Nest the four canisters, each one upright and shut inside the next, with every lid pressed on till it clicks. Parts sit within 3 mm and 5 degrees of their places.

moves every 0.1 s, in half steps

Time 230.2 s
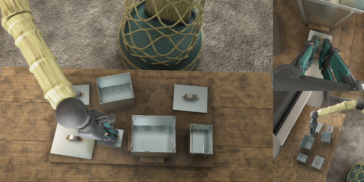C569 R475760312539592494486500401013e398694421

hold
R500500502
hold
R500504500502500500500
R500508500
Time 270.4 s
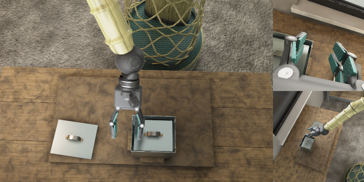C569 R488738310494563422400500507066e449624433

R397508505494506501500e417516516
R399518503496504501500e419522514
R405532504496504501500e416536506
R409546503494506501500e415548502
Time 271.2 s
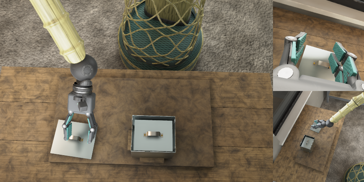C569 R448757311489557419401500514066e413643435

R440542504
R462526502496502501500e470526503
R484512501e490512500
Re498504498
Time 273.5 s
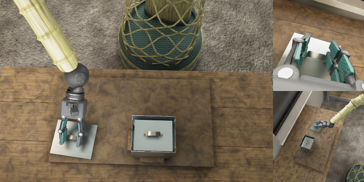C569 R441772311488556418401500515047e402657433

R500488502
R504472501
R516444499
R532424499
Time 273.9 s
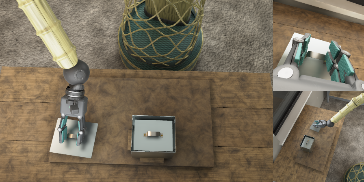C569 R443763311488556418401501515047e404652435

R548418498500498502500e553430511
R562420498e560430508
R568424497500496500500e562436508
R571426498e564438509
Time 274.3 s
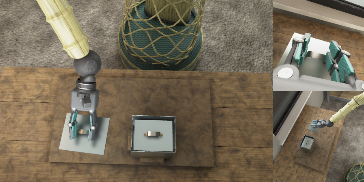C569 R456746311489556418401500513047e416638437

R573428498500496500500e566442509
R575430498500496500500e566446509
R581440497500496500500e570454506
R587454498500496500500e571464500
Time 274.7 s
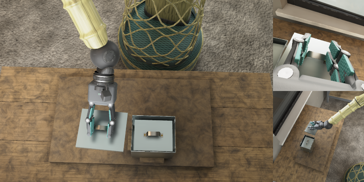C569 R473732310492556418401500510047e431626439

R595478496500496500500e565480487
R599500496500496500500e558496474
R599516496500494500500e555508466
R599520496e553514467
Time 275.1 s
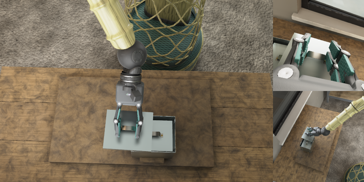C569 R495733310494556418400500507047e445624435

R593520499498496500500e551516467
R585518500498494500500e548512472
R563512500
R538506500
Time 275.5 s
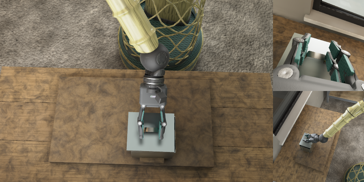C569 R511736309496556417400500504047e455626428

R516502499
hold
hold
hold
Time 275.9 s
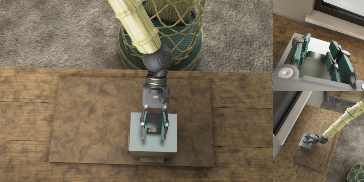C569 R512737309497556417400500504047e457627428

R502502500
R502506502502498500500
R502510502
R500510500
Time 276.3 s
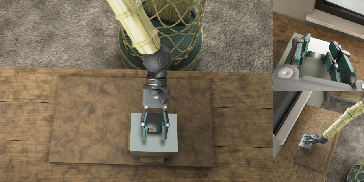C569 R513738309498556418400500503047e456627427

R500510500
R500510500
R500510502
R500510502
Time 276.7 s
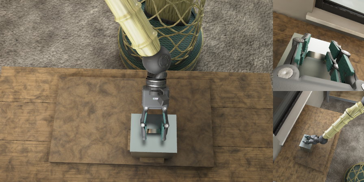C569 R513741309497556417400500503047e456629426

R500508500
hold
hold
hold
R500504500
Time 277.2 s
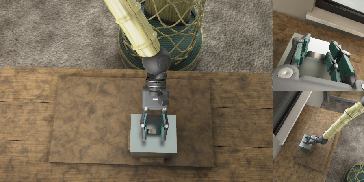C569 R512741309497556417400500503047e455630425

R500510500
R502512500
R502516500
R502520498
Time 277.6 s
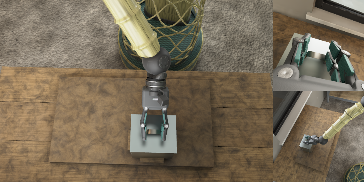C569 R512742309497556417400500503047e455631424

R502524498
R502524498
R500522498
hold
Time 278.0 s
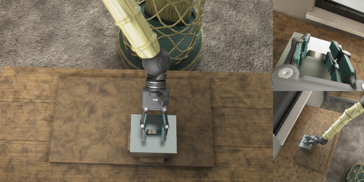C569 R512743309497556417400500503049e454632424

hold
R502522498
R502526498
hold
hold
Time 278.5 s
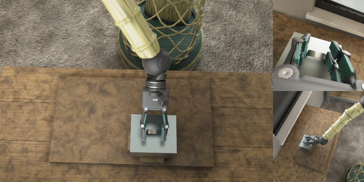C569 R513743309497555417400500503049e454632423

R501530496
R501534496
hold
hold
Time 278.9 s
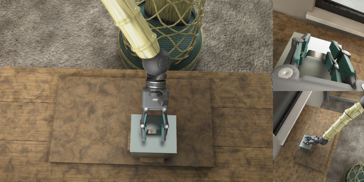C569 R512744309497555416400500503049e454633423

R500514498504500499500e508500501
R500500500e510490509
R500496502e505490507
hold
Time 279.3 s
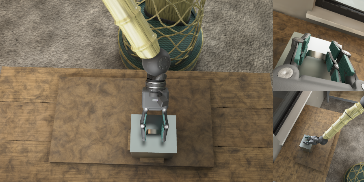C569 R512743309498556417400500503049e455631424

hold
hold
R500496500500500500517
hold
hold
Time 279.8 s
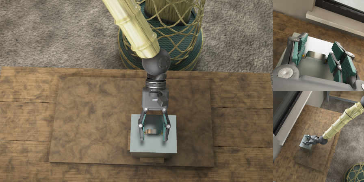C569 R512743309498556417400500503065e455631424

R500502502
hold
hold
R502494500
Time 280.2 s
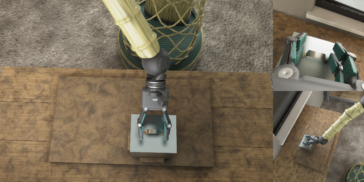C569 R512743309498556417400500503066e455631424

R502486500
R500474500
R500460502
R500450510500500500540
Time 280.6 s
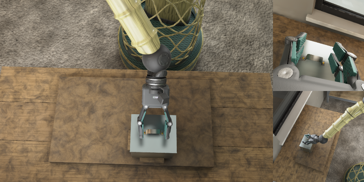C569 R513736310498556417400501503066e455628427

R500444524500500500540e509454541
R501444544500500500540
R503450566500500500527
R503458579
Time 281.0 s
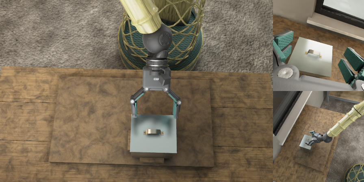C569 R513725321498556417400501503112e455617438

R501468579e490456559
R501478567
R504490546
R502498524
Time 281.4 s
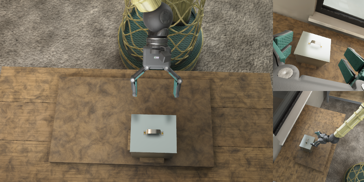C569 R513720334498556417400500503112e453610448

R499502508
hold
hold
hold
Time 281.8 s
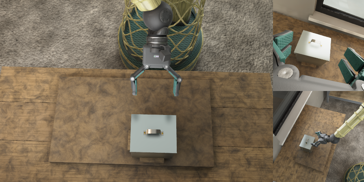C569 R513721334498556417400500503112e453610448

hold
hold
hold
hold
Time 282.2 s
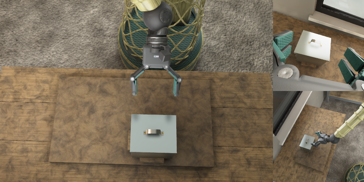C569 R513721334498556417400500503112e453610448

done
